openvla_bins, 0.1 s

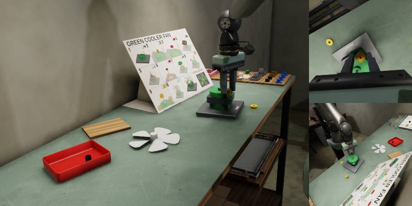R 255 -49 1039, 7 94 33, -80 25 -55, 33. Base. Camera 404, -7 -94 -33

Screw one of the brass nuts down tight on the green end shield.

128 128 128 128 128 128 1 128 128 128
